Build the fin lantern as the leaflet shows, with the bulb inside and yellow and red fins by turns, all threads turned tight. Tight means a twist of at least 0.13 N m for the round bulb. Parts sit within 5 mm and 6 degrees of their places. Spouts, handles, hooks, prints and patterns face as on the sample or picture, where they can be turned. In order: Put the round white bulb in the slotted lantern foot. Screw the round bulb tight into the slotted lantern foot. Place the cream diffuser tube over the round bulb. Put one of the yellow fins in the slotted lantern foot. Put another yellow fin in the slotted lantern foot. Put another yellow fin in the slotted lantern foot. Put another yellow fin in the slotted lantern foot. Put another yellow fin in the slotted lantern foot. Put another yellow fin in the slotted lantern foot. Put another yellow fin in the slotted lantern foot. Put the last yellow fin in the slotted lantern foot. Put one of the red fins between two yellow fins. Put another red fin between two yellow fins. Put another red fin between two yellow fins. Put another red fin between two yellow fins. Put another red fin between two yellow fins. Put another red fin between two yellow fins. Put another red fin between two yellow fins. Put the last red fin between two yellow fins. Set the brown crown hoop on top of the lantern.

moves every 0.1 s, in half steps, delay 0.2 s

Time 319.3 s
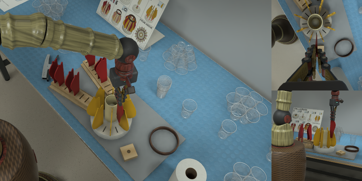C555 R511743398500600499593501537003e424627365

R495564497
R495544497
R498520498
hold
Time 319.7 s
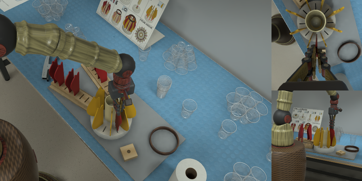C555 R511757398500600499593501537003e429631367

hold
hold
R500500498
R500504498
R498508498
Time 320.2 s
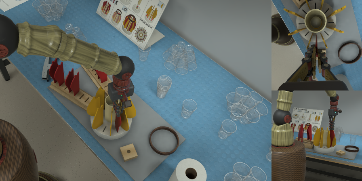C555 R511759398500600500593500537003e430632367

R498508498
R498508498
R500506498
R500506498
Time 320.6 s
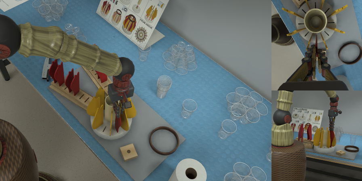C555 R511762398500600499593500537003e431633368

R499506496
R497508497
R497508497
R498508498
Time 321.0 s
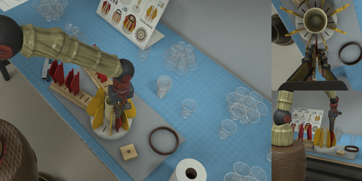C555 R511764398500600500593500537003e432633368

R500508498
R500506498
hold
hold
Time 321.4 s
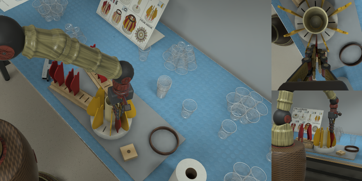C555 R511765398500600500593500537003e432634368

R500498498
hold
hold
hold
hold
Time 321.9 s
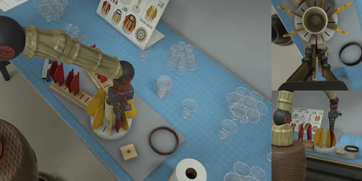C555 R511765398500600499593501537003e433634368

hold
hold
R500496498
hold
R500496498500500500510
R498496498500500500508
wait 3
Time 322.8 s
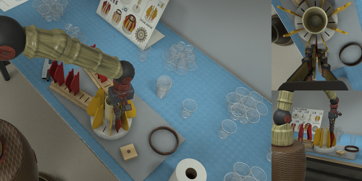C555 R511765398499600499593501537003e433634368

hold
R499490496
R497478497
R496456499502502500500
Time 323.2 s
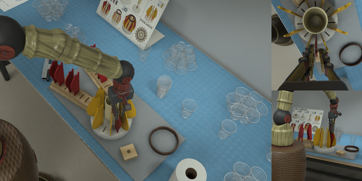C555 R511765398499600499593501537014e433634368

R491434506502504500500
R473432525500514500500
R440454552500530500500
R415480577500542500500
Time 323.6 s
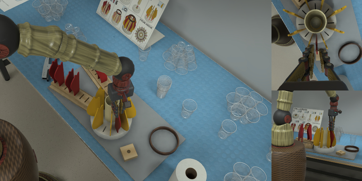C555 R510756399500600500594500535014e427630367

R405494587500546500500
R405500589500548500500
R407502587500548502500
R406502585500548502500
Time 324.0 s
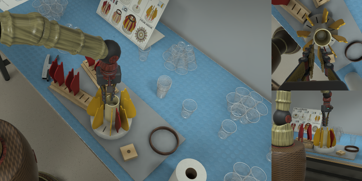C555 R494752414501600500600499508014e416627371

R406500585502548502500
R404500585502548502500
R406500583502548502500
R415504577502542502500
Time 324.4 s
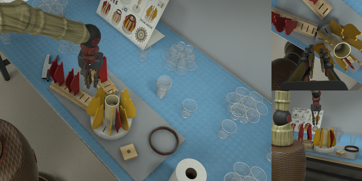C555 R478753430501600499598499479014e411626374

R429512565502536502500
R448518544502526502500
R472524523500516502500
R489520507
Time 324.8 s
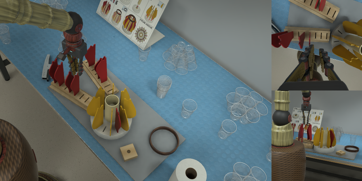C555 R460755447501600500586499449014e406626380

hold
hold
R497496497502500500500
hold
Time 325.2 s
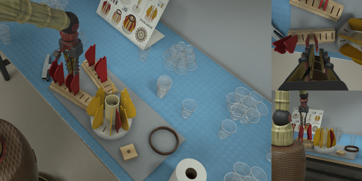C555 R458758449500600499584500445014e406627382

hold
R503510497
R505522497
R503530495
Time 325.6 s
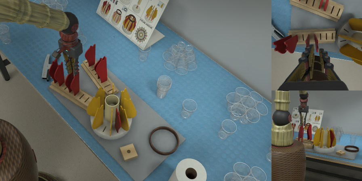C555 R457758449500600500584500445014e406627382

R500524498
R494518499
R492514500
R490514500
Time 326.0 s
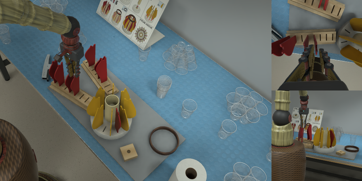C555 R458764449500600500584500445014e408630385

R492516502
R491512504
R489504505
R490498502
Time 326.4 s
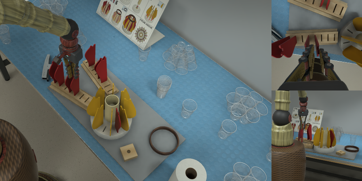C555 R457768450500600500584500445014e409631387

R494496499
hold
hold
hold
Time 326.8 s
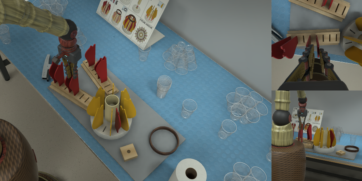C555 R455769451500600500584500445014e409631387

R499496496500500500486
hold
hold
hold
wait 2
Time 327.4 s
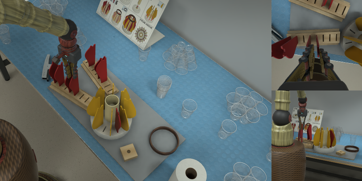C555 R455768451500600500584500445011e409631387

hold
hold
hold
hold
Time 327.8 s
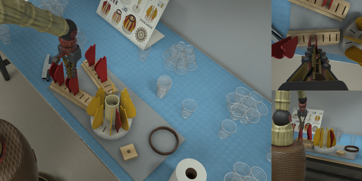C555 R455768451500600500584500445004e409631387

R500488498
R500472498
R500448498500494500500
R501424496500486500500
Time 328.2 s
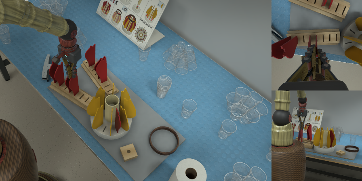C555 R455768451500600500584500445003e408631387

R510400490500470500500
R522382481500454500500
R536380467500436502500
R552386456500422502500
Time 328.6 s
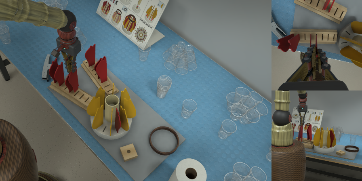C555 R456755450500600500589500454003e404626381

R568396446498412500500
R581408439498406498500
R586418434498404498500
R591428428500404500500
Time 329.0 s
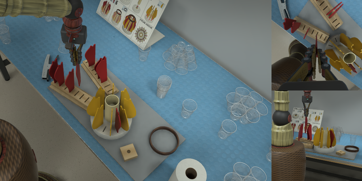C555 R467730441500600501599500511003e402620370

R594434428500408500500
R600442426500414500500
R605452427498424498500
R609464428498436498500
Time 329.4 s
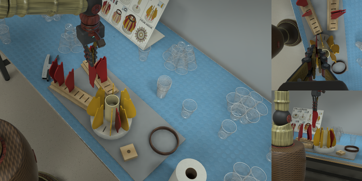C555 R485716428499600501573500568003e406620367

R606484435500454498500
R603508446500476498500
R591538459500490498500
R580566474
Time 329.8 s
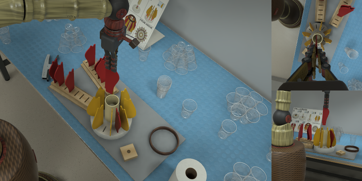C555 R504710416499600500543500590003e414622367

R558592483500500498500
R534610488
R512620491
R499626494
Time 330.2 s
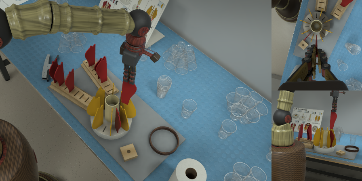C555 R521724410499600500539501592003e430629370

R493620495
R493606497
R495580497
R495556497
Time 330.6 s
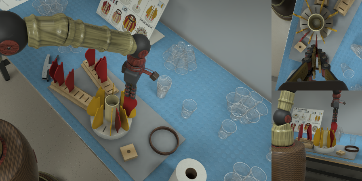C555 R522746409499600500539501592003e435634372

R495532497
R498512498
hold
R500496498
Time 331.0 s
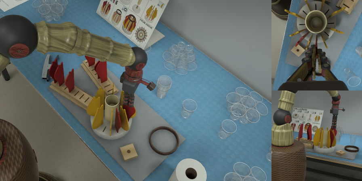C555 R522759409499600500539501592003e438638373

hold
hold
R500500498
R500504498
R500508498
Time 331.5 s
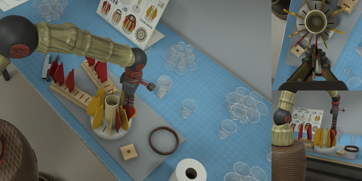C555 R522760409500600500539500592003e439638374

R500508498
R500508498
R498508498
R498508498
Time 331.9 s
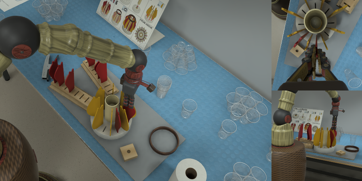C555 R522762409500600500539500592003e440639374

R497508497
R497508497
R497508497
R500508498
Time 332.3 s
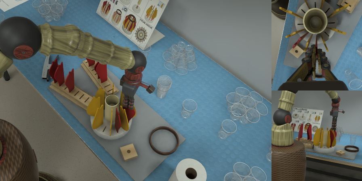C555 R522764409500600500539500592003e440640374

R500508498
hold
hold
R500498498
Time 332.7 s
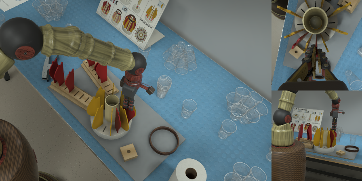C555 R522766410500600500539500592003e441640375

hold
hold
hold
hold
R498496498500500500500
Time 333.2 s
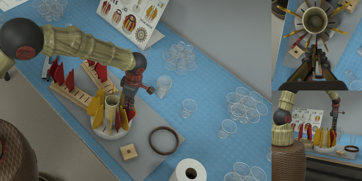C555 R522766410499600500539501592003e442640375

hold
R500496498
hold
R499496496500500500510
R497496497500500500508
hold
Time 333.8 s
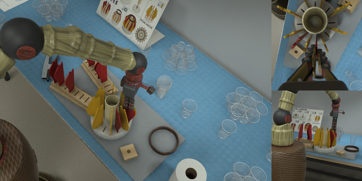C555 R523766410499600499539501592003e442641375

hold
hold
hold
R500496498
R498484498502500498500
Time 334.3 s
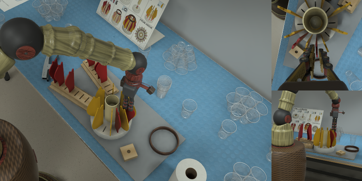C555 R522765410499600499539501592014e441640375

R496468499
R493442504502498500500
R489428515500492500500
R475440551500476500500
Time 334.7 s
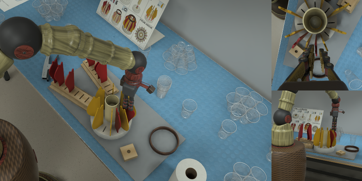C555 R522762410500600500539500592014e439638374

R454468586500462500500
R441490610498452502500
R438496616500450500500
R438500614500450500500
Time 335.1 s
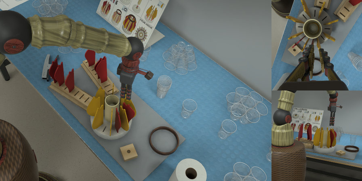C555 R517753419500600500526500597014e434635376

R437500611502450502500
R438498608502450502500
R441498610502450502500
R439498610502450502500
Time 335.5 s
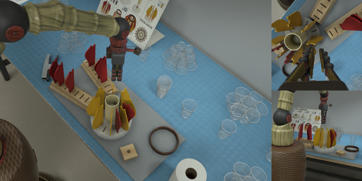C555 R505753442500600499491501600014e430636386

R442500607502452502500
R449506591502458500500
R459514571502466500500
R475522543502478502500
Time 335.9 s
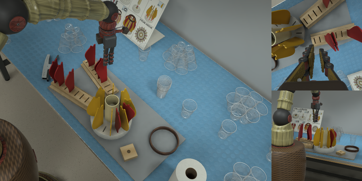C555 R492753468500600499454501589014e426641399

R488522519502490502500
R496516501
hold
hold
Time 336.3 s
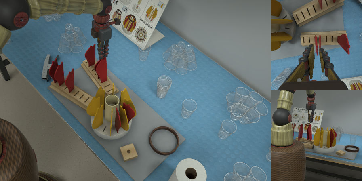C555 R487757476500600499443501582014e426643404

hold
hold
hold
hold
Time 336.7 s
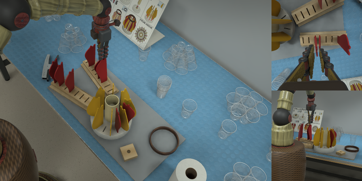C555 R487758476500600500443500582014e426643404

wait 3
R500496498
hold
hold
R499496496
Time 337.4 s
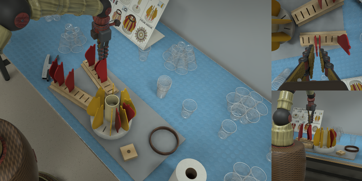C555 R487758476500600500443500582014e427644404

hold
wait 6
R499496496502500502500
R501500496512500508500
R503502493520500514500
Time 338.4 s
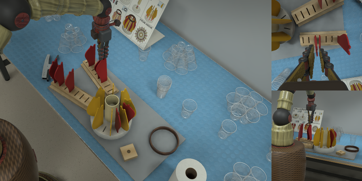C555 R488758476500600500443500582014e427643403

R504504491524500517500
R503504493524502517500
R497502497520502514500
R492498494514500509500
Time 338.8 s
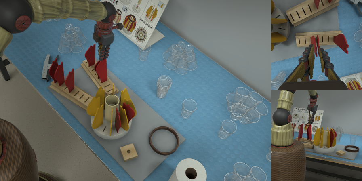C555 R488759476491599512444485582014e429646398

hold
hold
hold
hold
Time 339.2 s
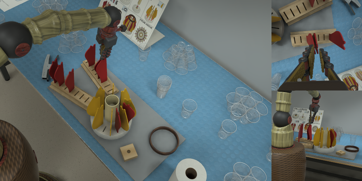C555 R489759477488598518446478581014e425666393

hold
hold
hold
hold
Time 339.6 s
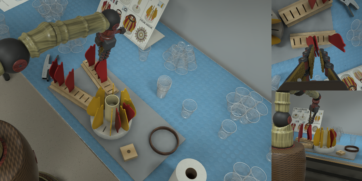C555 R488760475487597519446476581014e423675390

hold
hold
hold
hold
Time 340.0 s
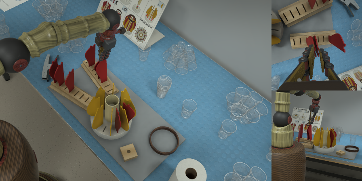C555 R488760475487597519446476581014e423675390

hold
R498494498497500497500
R496494501492500494500
R493492506488498490500
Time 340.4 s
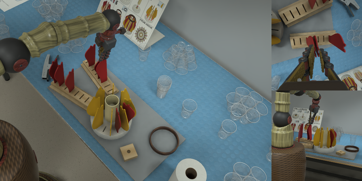C555 R488760475487597519446477581014e423675390

R492492508483498487500
R492488508480498486500
R493490506480498486500
R495492503485498489500
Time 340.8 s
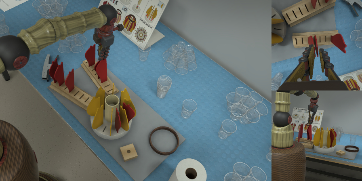C555 R487759477492599512444486582014e422674393

R496494501490500494500
hold
R499494496500500498500
hold
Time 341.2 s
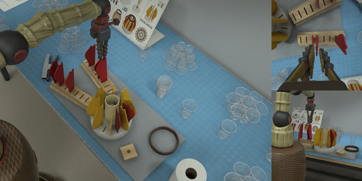C555 R486758478500600500443500582014e420674397

hold
hold
R498500498495500497500
R496502499485500489500
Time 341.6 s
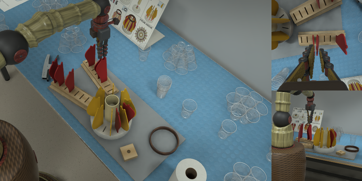C555 R486758478501600500443500582014e420674397

R494504501476500483500
R495504503473500481500
R495504503473500479500
R494506501473500479500
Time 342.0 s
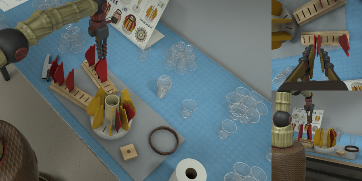C555 R486759478506599491443511582014e419675401

R494504499473500479500
R494504499473500481500
R496504499476498483500
R496506499478498486500
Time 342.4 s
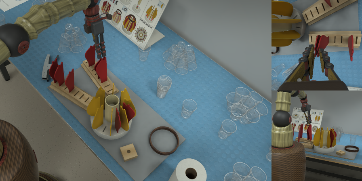C555 R485761480521593470447536577014e417680412

R498506498488500490500
R498508498495500495500
R499506496
R497506497
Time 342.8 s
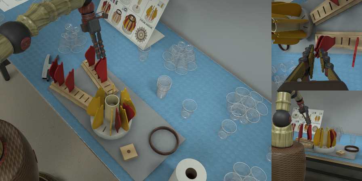C555 R484763480528587460450549571014e416683417

R496506499
R495504503
R493502506
R493502504502500502500
